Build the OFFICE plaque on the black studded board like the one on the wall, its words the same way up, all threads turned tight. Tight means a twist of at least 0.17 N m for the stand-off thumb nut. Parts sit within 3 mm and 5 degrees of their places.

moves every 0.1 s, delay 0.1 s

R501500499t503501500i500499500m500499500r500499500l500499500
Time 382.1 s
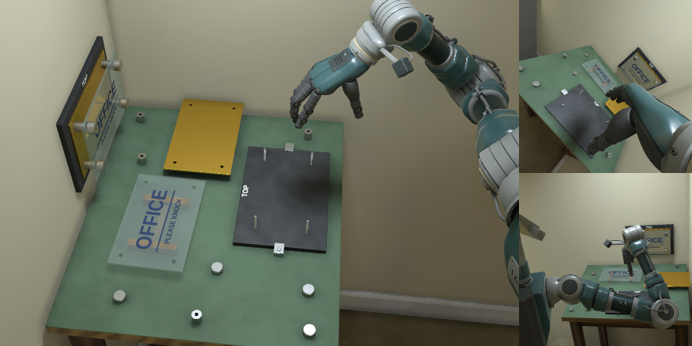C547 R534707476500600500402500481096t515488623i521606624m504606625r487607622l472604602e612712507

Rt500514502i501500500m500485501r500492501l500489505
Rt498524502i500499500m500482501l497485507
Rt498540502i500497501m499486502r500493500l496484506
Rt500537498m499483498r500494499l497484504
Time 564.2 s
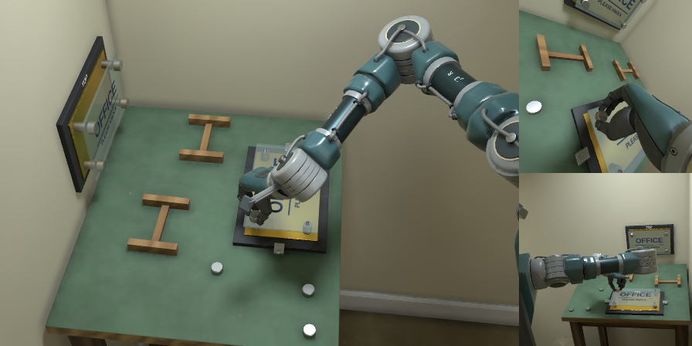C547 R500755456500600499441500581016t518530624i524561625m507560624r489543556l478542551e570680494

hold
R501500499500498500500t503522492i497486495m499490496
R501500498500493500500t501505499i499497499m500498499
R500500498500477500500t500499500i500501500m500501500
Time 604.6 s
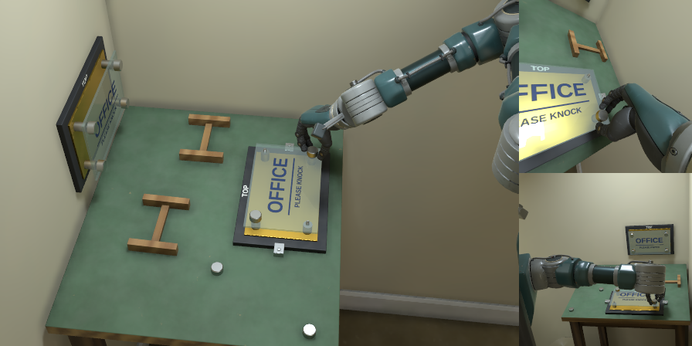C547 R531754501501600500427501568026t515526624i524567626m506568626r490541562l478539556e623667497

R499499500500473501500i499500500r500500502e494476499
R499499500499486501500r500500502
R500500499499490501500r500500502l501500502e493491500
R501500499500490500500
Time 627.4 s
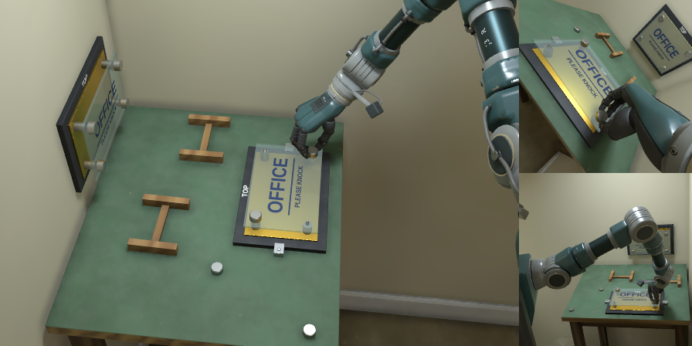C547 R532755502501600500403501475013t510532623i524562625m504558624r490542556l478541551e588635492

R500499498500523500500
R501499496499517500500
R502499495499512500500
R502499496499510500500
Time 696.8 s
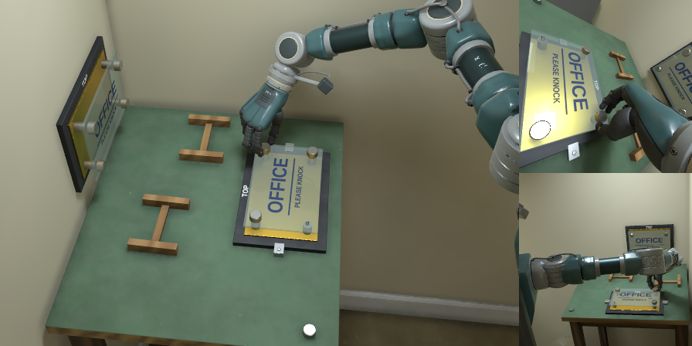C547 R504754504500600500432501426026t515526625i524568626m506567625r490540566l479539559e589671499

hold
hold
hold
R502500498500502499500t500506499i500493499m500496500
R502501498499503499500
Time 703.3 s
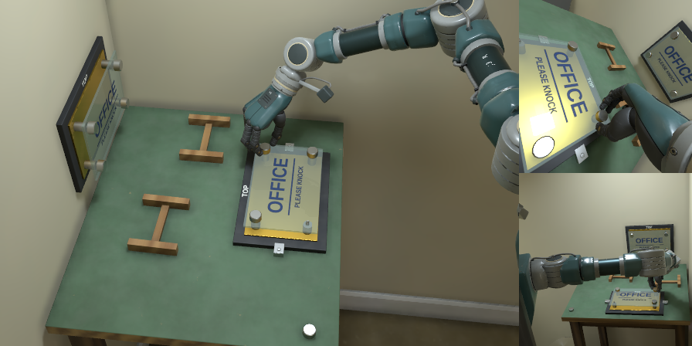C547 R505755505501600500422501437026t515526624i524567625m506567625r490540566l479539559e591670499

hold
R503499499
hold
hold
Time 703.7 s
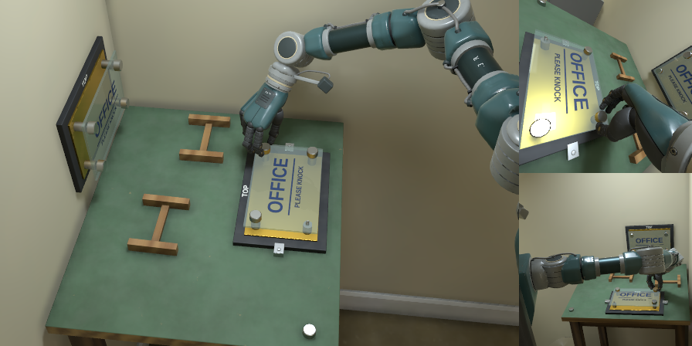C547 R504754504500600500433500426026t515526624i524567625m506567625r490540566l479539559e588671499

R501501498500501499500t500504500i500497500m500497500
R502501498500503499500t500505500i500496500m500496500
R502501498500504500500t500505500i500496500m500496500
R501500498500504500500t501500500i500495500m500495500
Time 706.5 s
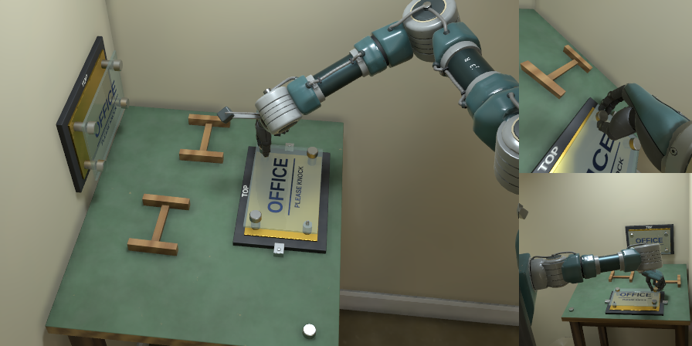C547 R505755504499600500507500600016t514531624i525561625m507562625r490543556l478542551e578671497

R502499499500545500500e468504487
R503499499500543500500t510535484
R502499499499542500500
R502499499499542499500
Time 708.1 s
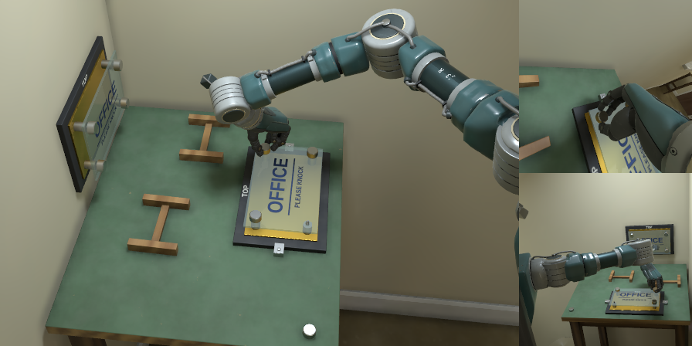C547 R505755505500600500573500568019t509528624i526562625m504562624r490543556l478542551e563674491

R501500499500448500500t504497500i498506500m502503501r500498506l500498505
R501500499500449501500t505498501i498506501m502502501r500499504l500499504
R501500498500449501500i498504501m502501501r500497504l501499506
R501500498500458500500t502501501i498503501r500498504
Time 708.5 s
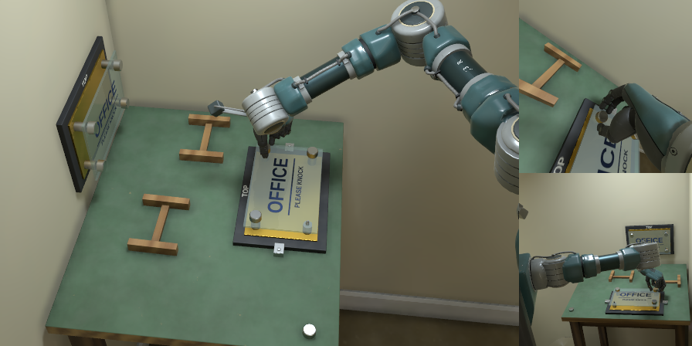C547 R505755505500600500509500600027t513525624i524568625m505566625r490541560l478540554e577671496

R501500498500476500500l501499504
Rl500500502
Ri500499500r500500502
hold
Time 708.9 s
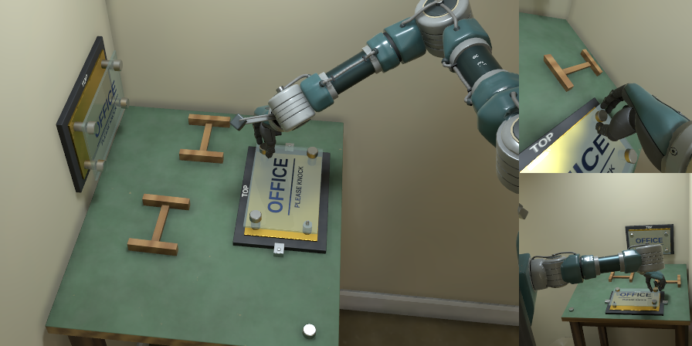C547 R505755504500600500470500595027t515526625i522570626m506567625r490539564l479539559e586669499

Rt501506500i501494500m500495500r500501502
R501500500500503500500
R501500500500505500500t501506500i501494500m500495500
R500501500500505500500t500501499i501493499m500500499
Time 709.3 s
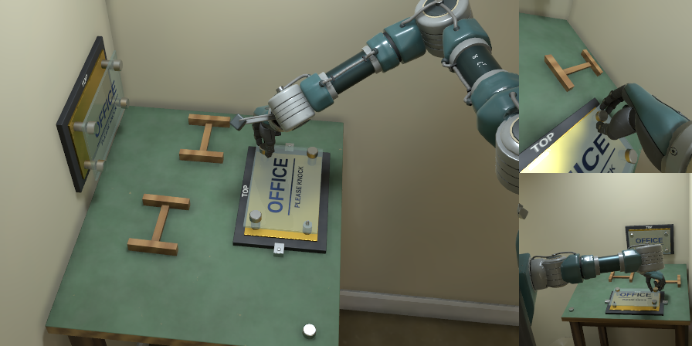C547 R505755504500600500471500596021t515529625i523566626m506564626r490540566l478539559e586669498

R500501499500505500500t502514496i499493498m500494497r500500499
R501501499500505500500t504527490i498488496m500488495r500500497l501500497
R501501499500511500500t506538483i497483493m499482492
R501501500500524500500r500500497
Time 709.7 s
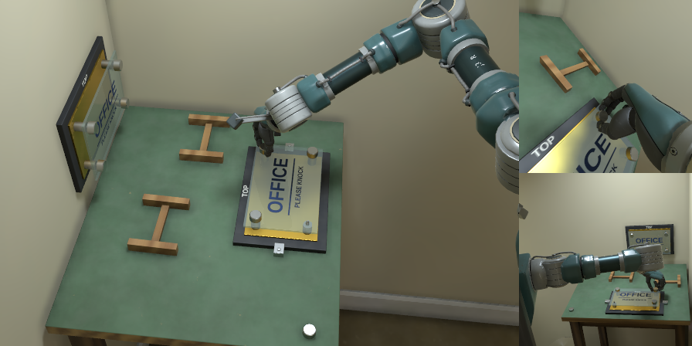C547 R505755504500600500476500597017t514531624i524563626m506563625r490540565l479539559e584669498

R501501500500534500500i497483493r500500497l501500498
R502500500500539500500r500500497l500500498
R502500500500540500500t511535484r500500497l500500498e469506490
R502500499500541500500t514534484m501483492r500500497l500500498
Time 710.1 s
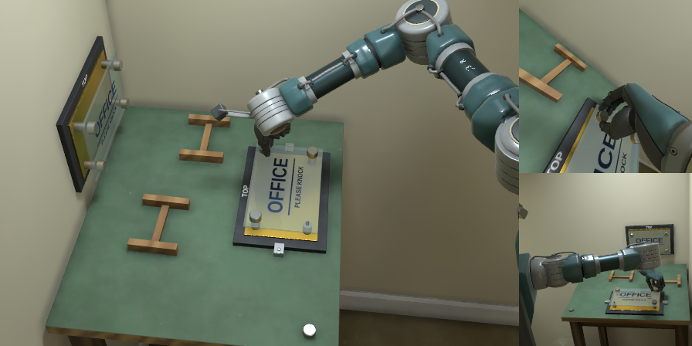C547 R504755504500600500515500599014t508533623i525561625m504562625r490540561l479539555e576672496

R503500499500542500500
R503500499500543500500t518534485i496484494r500501497l500501498e472505487
R502500499500543500500
R500499499500542500500t520533484i496483493m499486493
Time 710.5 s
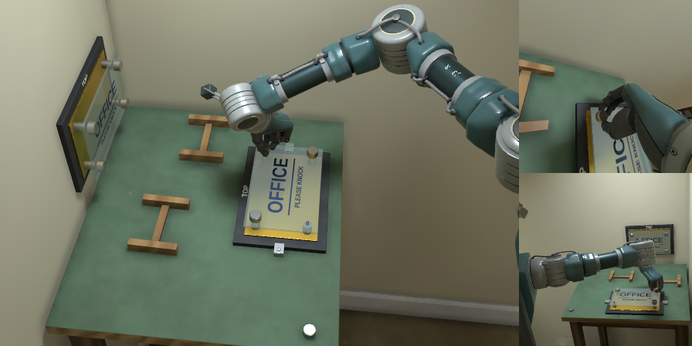C547 R505755504500600500566500575011t506535623i525561625m506559624r491540558l479540553e565674492

R499500501500535500500t520532484i496481492m500490494r499501499l500501499
R498500502500520500500t521533484i496478492m500490496
Rt522531484i496479492m500493497r499501499l500501499
Rt513529486i496481493m499491496r500502499
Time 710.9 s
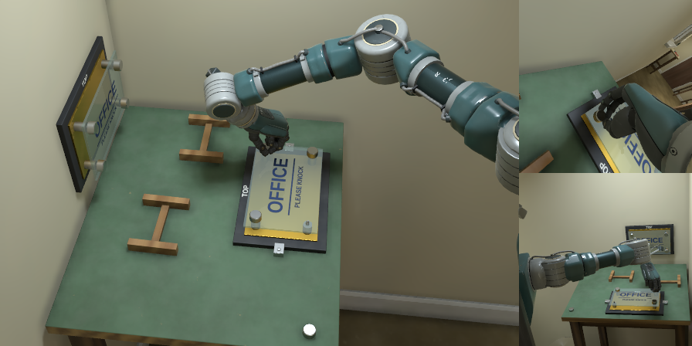C547 R505755503501600501592499538002t506540621i525561625m506553621r490541557l478541552e557676488

R498500504
Rt512524489i495484494m500493496r500501500
Rt511505499i497496498m501506501r500499502l500500502
Rt507482503i498512500m501518503r500498506l501497505
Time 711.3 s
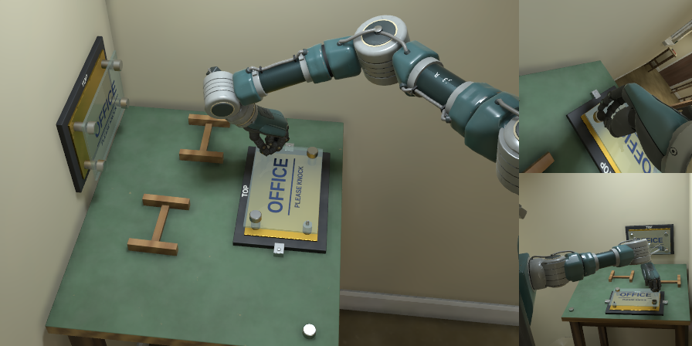C547 R505755504501600501593498537000t504542621i526561625m505552622r490543556l478542551e557676487

Rt506471503i499517500m501522503r500497507l501498508
Rt508469503i500519500m501525502r500499507
R501499500t511477500i499517500m500514501
Rt507492500i499513500r500500502
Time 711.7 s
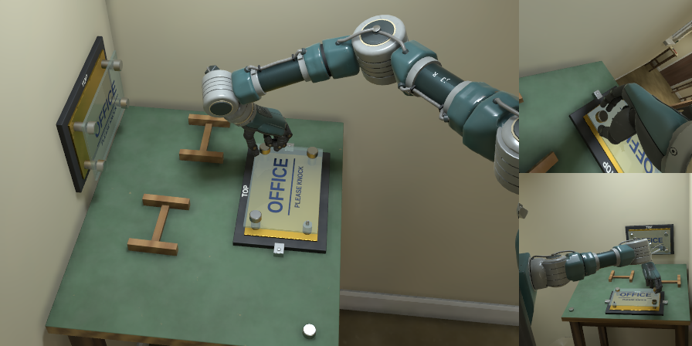C547 R504755505501600501593499537042t510518624i524575625m506574625r490540563l479539558e557676488

Rt503501500i499506500m500503501r500500501
Rt498505501i500497501m500503501r500500501
R501499499i500494501
R502494495500499500500
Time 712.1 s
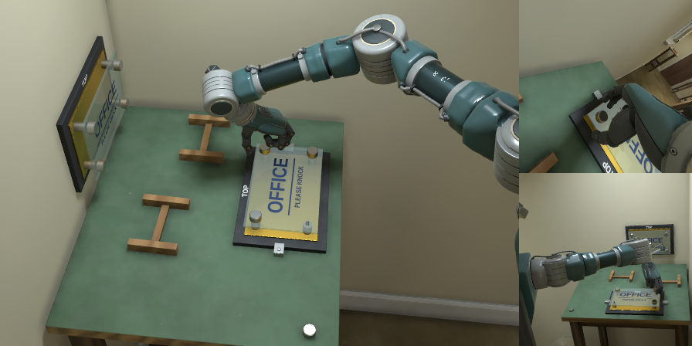C547 R505755505501600501593499537057t516511624i523586625m506580625r490540566l479540559e557676488

R506484485500497500500t500501500l500499500
R509479471500488500500m500499500
R511485456500471500500
R511493447500458500500
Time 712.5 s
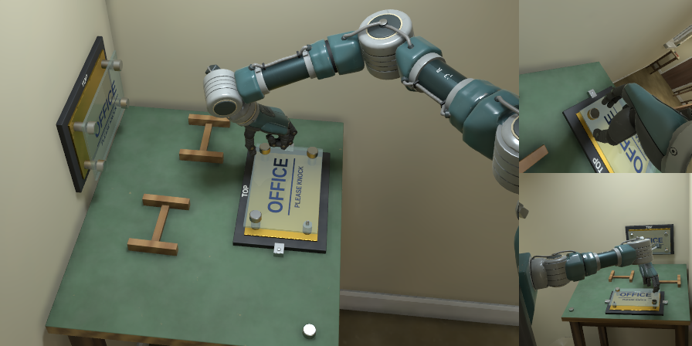C547 R506750499501600501590499543053t515513625i523581626m506582626r490540566l479539559e561674490

R511498448500452500500
R510500453500451500500m500499500
R510501457500450499500
R509500459499450500500
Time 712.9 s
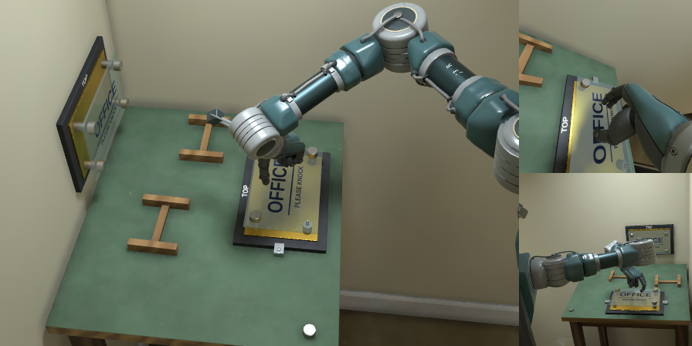C547 R510748479500600501547499588053t515513625i523581626m506581626r490540566l478539559e566673493

R509499461499451500500
R508499463500451500500
R508499464500450500500
R508500465500450500500
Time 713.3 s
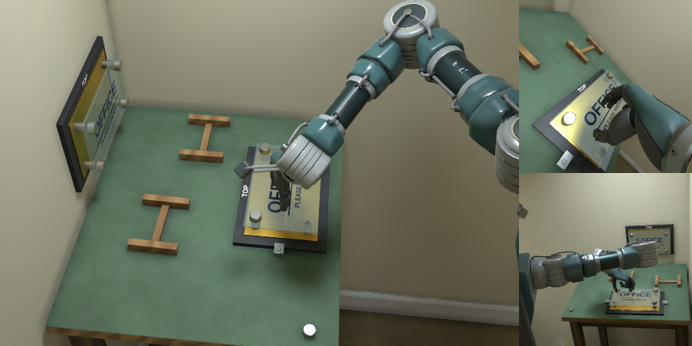C547 R513748463500600501478499598052t515513625i523581626m506580626r490540566l478539559e572672495

R508499466500451500500
R508500466499451500500
R507500466499450500500e528495507
R508500465499450500500
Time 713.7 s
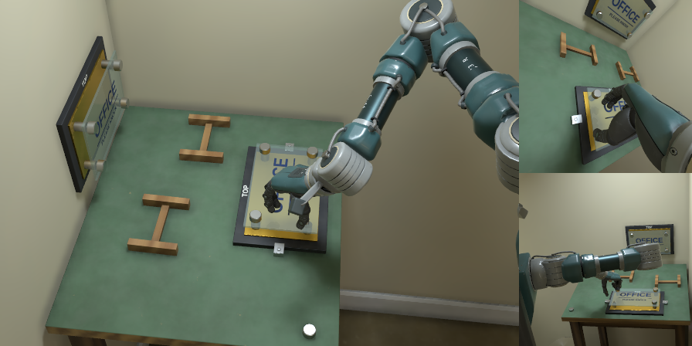C547 R515748449500600500420500560052t515513625i523581626m506580626r490540566l478539559e581670497

R508500465500451500500
R507499465499451500500
R507500464499450500500
R507500465499451500500
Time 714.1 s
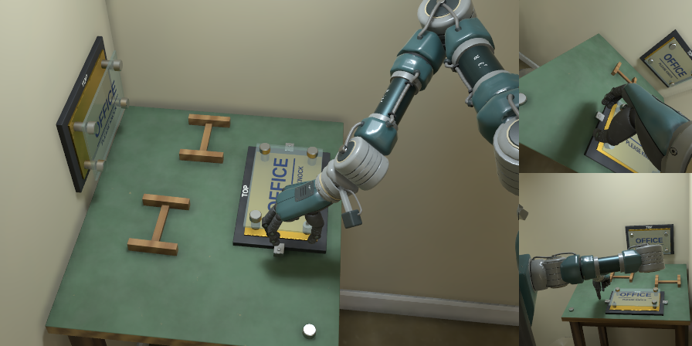C547 R518748434501600500400501494052t515513625i523581626m506580626r490540566l478539559e588668499

R506500464499453500500
R506500463499455500500
R506500460499454500500
R508500456500453500500e462512490
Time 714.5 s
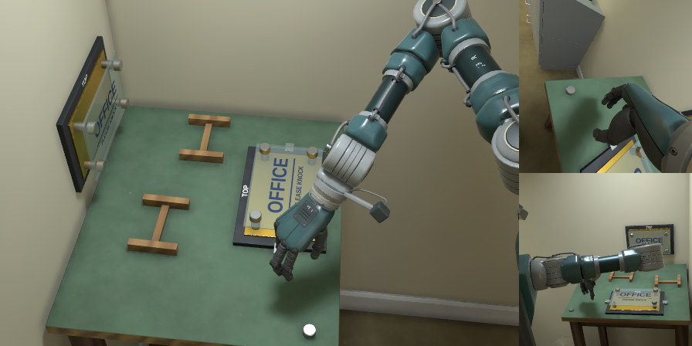C547 R521748420501600500426501433052t515513625i523581626m506580626r490540566l478539559e584669498

R509501451500454500500e451511484
R509505452500458500500e449509480
R507512466500471500500
R506516482500484500500
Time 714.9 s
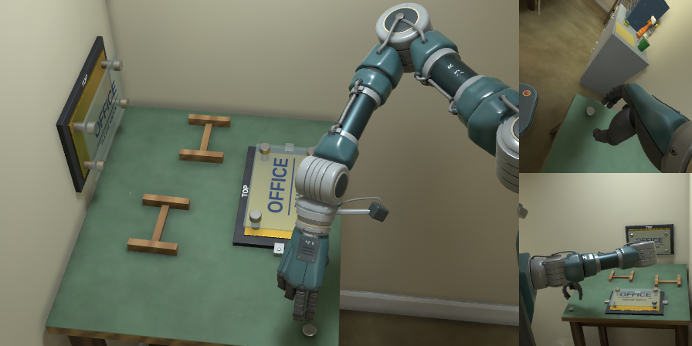C547 R524749402500600501480501402052t515513625i523581626m506580626r490540566l478539559e565674492

R504512495500494500500
hold
R501500499
hold
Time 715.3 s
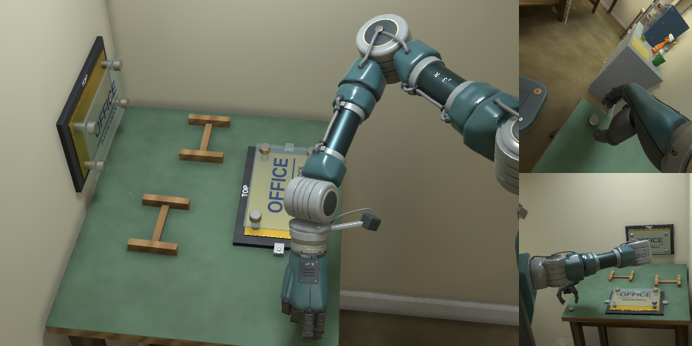C547 R525754397501600501494501400052t515513625i523581626m506580626r490540566l478539559e559677489

R501501498t500503500i501497500m500496500
R501507499499499500500t500505500i501495500m500494500
R501514499i500494500
R501518499t500504500i500494500m500494500
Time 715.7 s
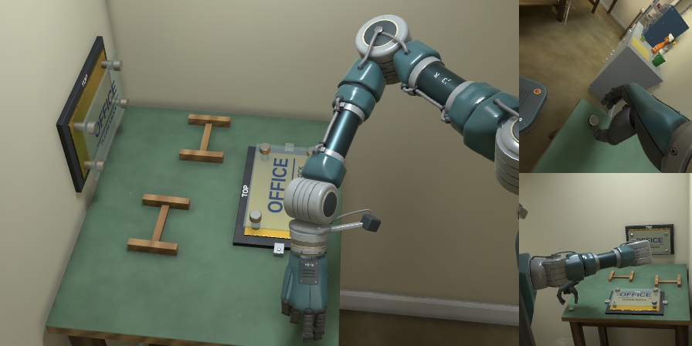C547 R525755397501600500495500400047t515516625i524578626m506577626r490540566l478539559e559677489

R501518499t500504500i500493500m500494500
R501516499t500504500i500493500m500494500
R501513500t500504500i500493500m500494500
R501509500500500501500t500505500i500493500m500494500
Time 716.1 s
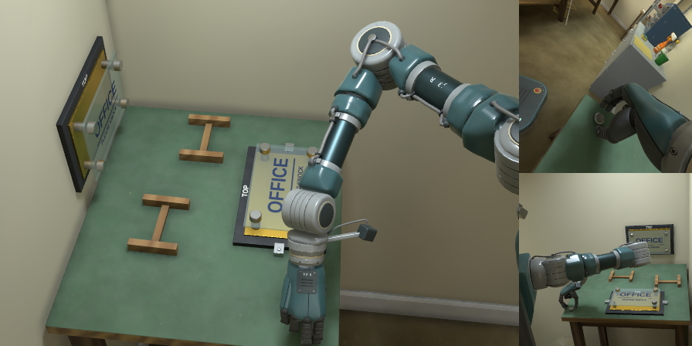C547 R525762397501600500495500400034t515521625i524570626m506570626r490540566l478539559e557680487

R501505499t500505500i500493500m500494500
R501502499t500505500i500493500m500494500
Rt500505500i500493500m500494500
Rt500501499i500497499m500494499
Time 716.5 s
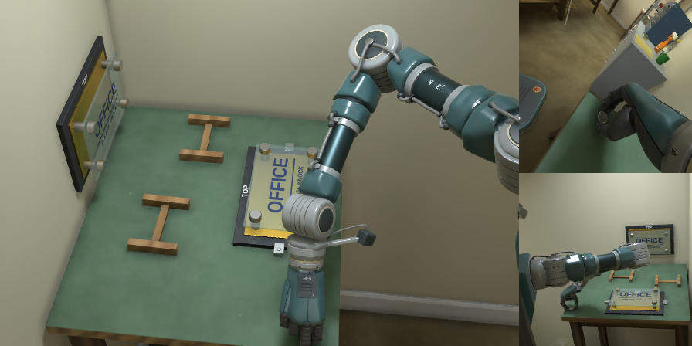C547 R525765397500600500495500400021t515526625i524562626m506562626r490540566l478539559e556681487

Rt500504499i499496499m500498499
Rt501510498i499495498m500497498r500500498l500501499
Rt501516497i499493498m500496498r500500497l501500497
R502497500t501516496m500495497l501501497
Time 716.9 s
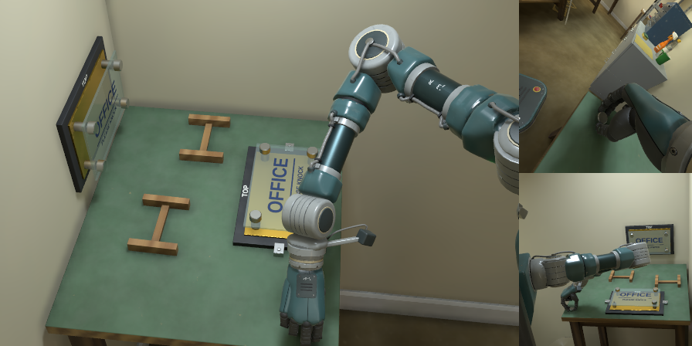C547 R525765397500600500495500400019t515526625i524559626m506560626r490540566l478539559e557681487

R502488507t501516496i498491497m500493497r500500497
R502478518500498500500t502515496r500500497l501501498
R502476537500493500500l500500498
R503479551500489500500r500500497l500500498
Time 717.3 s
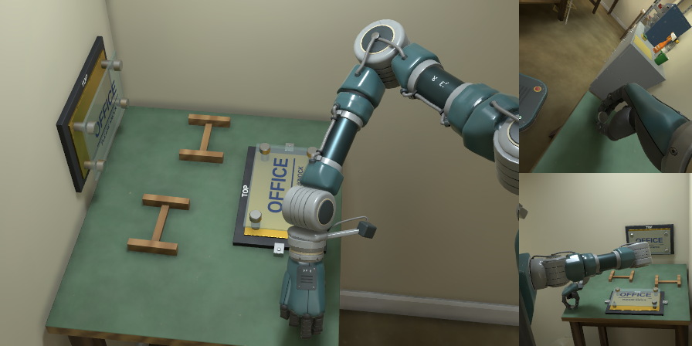C547 R525761401500600500496500400017t515528625i524559626m507560625r490540562l479540556e560678489

R502482558500486500500
R502483558501484500500r500501497l500501498
R501483559501483499500
R501483558501484499500
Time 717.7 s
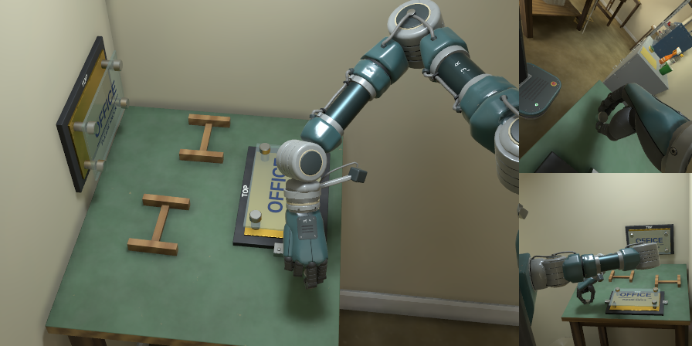C547 R526753423500600500514500401017t515527625i524559626m507560625r490540559l479540554e575672496

R501484556500486500500r500501498l500501498
R502487551500488500500
R502493539501492499500
R501499525501495499500r499502499
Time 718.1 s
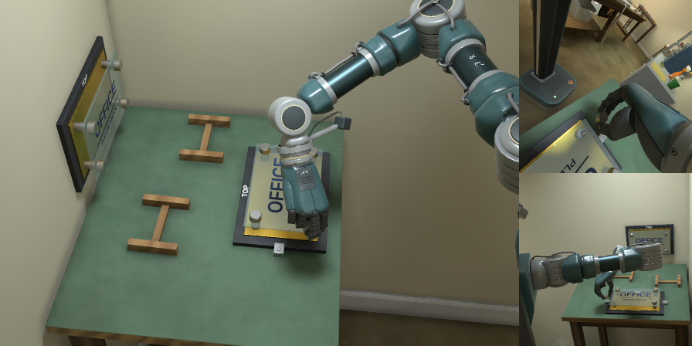C547 R526747446500600499533499406017t515527625i524559626m507560625r490542556l478542551e584669498

R501502512
hold
hold
hold
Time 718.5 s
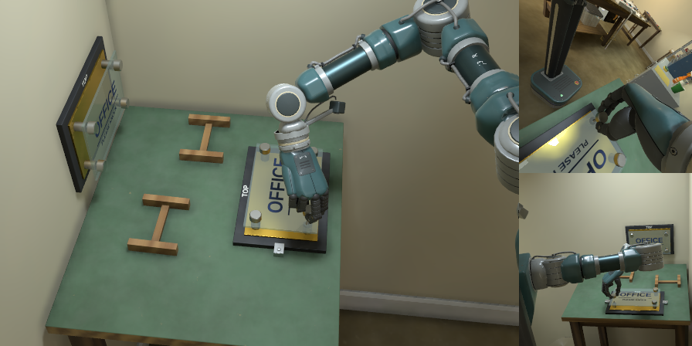C547 R526747453501600500537499407017t515527625i524559626m507560625r490543556l478542551e585669498

R501506499
R501513499
R501514499
R501510499
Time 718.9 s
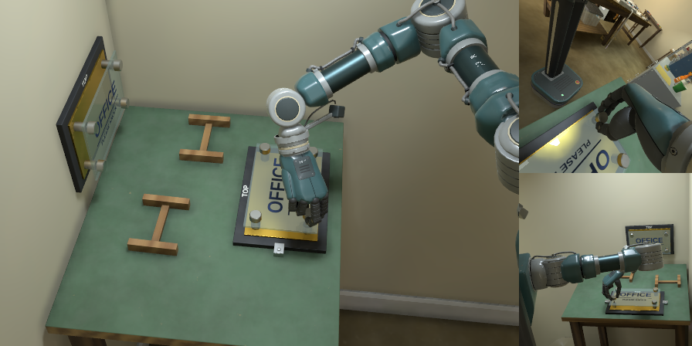C547 R527750453501600500537499407017t515527625i524559626m507560625r490543556l478542551e584669498

R501506499
R501505499
R501504499
R501503499500504501500
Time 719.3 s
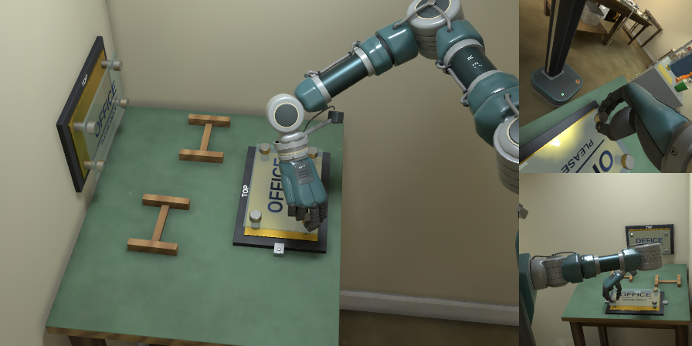C547 R526753453501600500537499407017t515527625i524559626m507560625r490543556l478542551e582670498

R501501499500523500500
R501500499500543500500e533491507
R501500499500555500500
R501500499500556500500
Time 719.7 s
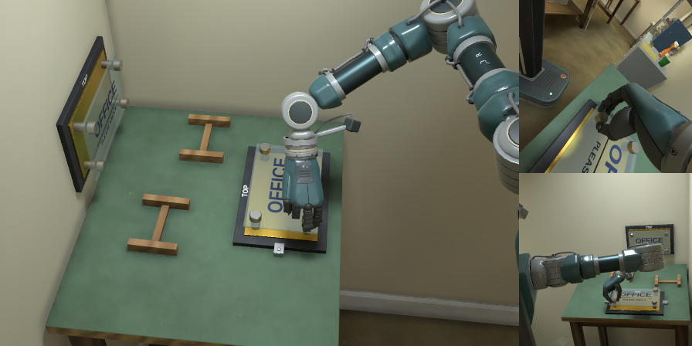C547 R526754452501600500499500400017t515528625i524559626m507560625r490543556l478542551e588667499

R501500499500548500500e533487502
R501500499500540501500t504515496
R501500499500535501500
R501500499500530500500
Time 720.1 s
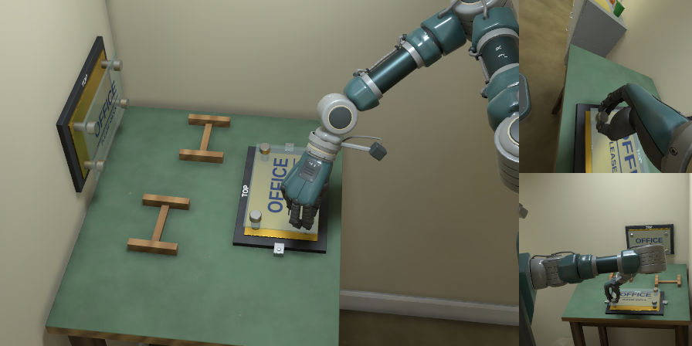C547 R526754452501600500439500421017t515528624i524559626m507560625r490543556l478542551e602662499

R501499499500523500500e499482498
R501499499500519500500
R501499499500517500500
R501499498500517500500
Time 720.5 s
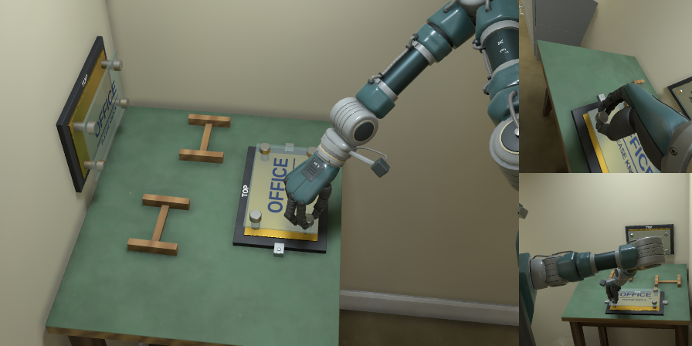C547 R526754452501600499417500445017t515528624i524559626m507560625r490543556l478542551e602656499

R502499498500517500500
R502499499500519500500
R502500499501526500500
R501500499501533500500
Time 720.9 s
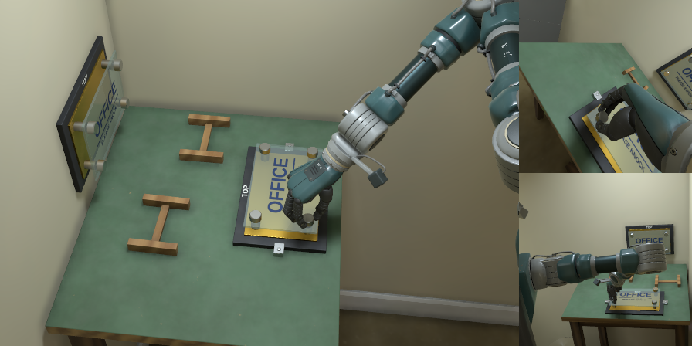C547 R526754452501600499405500468017t516528624i524559626m507561626r490543556l478542551e606659499

R501499499500539500500
R501499499500546500500
R501499499500553500500
R501499499501557500500
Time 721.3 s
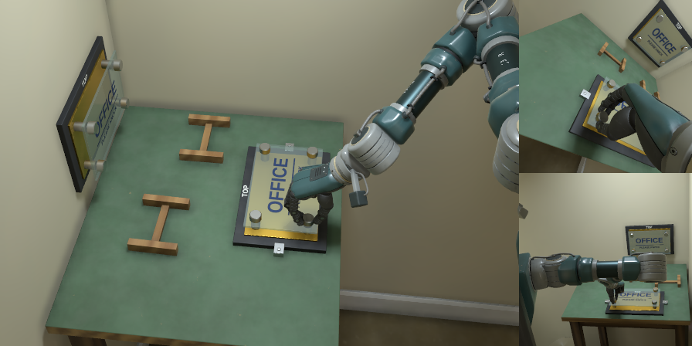C547 R525753453500600499403500525017t516528624i524560626m507561626r490543556l478542551e606668500

R501499499501558500500
R501499499501558499500
R501499499501558499500
R502499499501558499500
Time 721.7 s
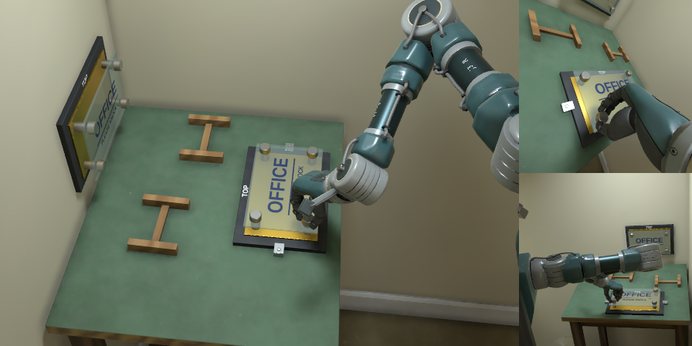C547 R525753453499600499451500587017t516528624i524559626m507561626r490543556l478542551e581671497

R502498499501554499500
R502496499500535499500
R502495499500515499500
R502495499
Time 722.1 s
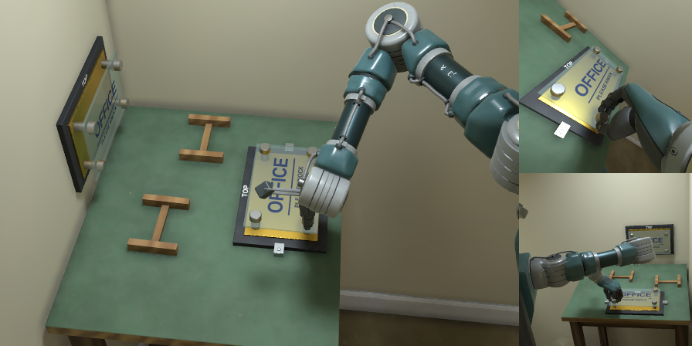C547 R526753454499600500509500600017t515528624i524559626m507561626r490543556l478542551e564672491

hold
hold
R501498498500498500500t502508499i499496499m499496499
R501500497500492500500t499500500i500499500m500499500
R501501497499472500500t500499500i500501500m500501500
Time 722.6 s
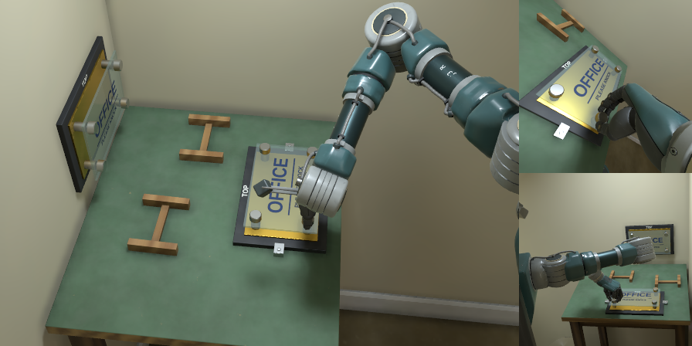C547 R526753454500600500509500600018t516528625i524560626m507561626r490543556l478542551e563672491

R501500498499452500500t500498499i500501499m501501499
R502500499500440500500t500497500i500502499m500501499
R502499499500437500500t500496500m500502499e571497519
R502499498500437500500i499507499m500505499r500498504l500499503e580496515
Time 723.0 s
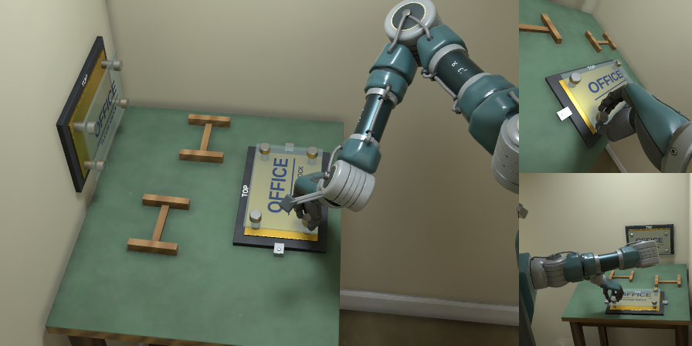C547 R526753453500600499455501589022t516526624i525562626m507564626r490543556l478542551e576672496

R501499498500438501500t500501500i499506500m500505499r500499503
R502500499500442501500i499504500m499502500r500498507l501498506e564491504
R502500500500446501500i499500500r500500504
R500499500499455501500i500499500r500500504l500500503
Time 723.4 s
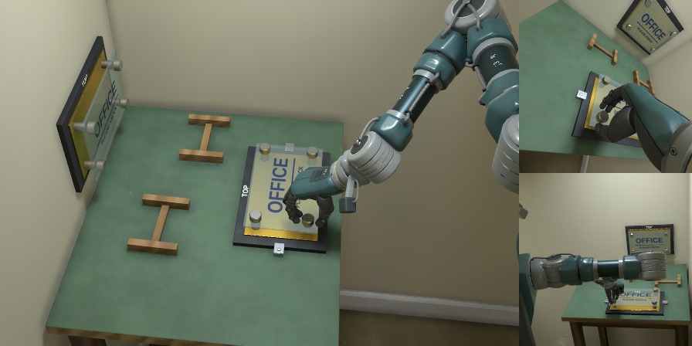C547 R526753452501600500403501525029t516525625i524569626m507568625r490542560l478540554e603669500

R500499500499466501500t499501500r500500502l500500502
R499500499499475500500r500500502
R500500499500479500500
R500500499500479500500r500500501l501500501
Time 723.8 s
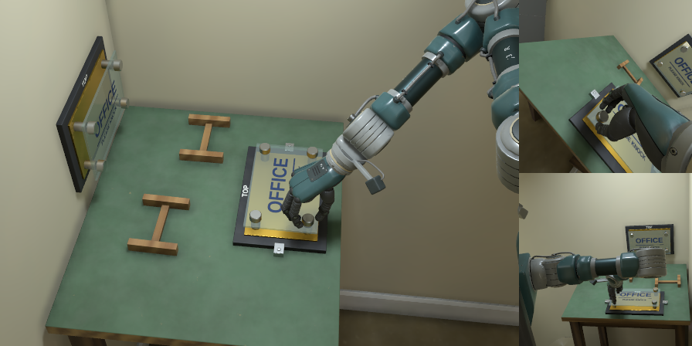C547 R526753452501600500404501473027t515526624i524568626m506568625r490541564l478540558e608661499

R501499499500479500500r500499501e485480498
R500499499500480501500
R499500499500481501500r500499501
R500501499500482500500
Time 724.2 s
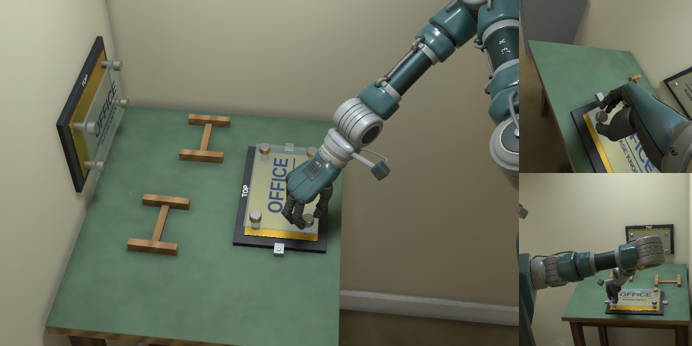C547 R526753453501600500415501447027t515526625i524568626m506568625r490541565l479539559e602654498

R501500497500482500500
R502499497500481500500
R501499497500481500500
R501499498500481500500
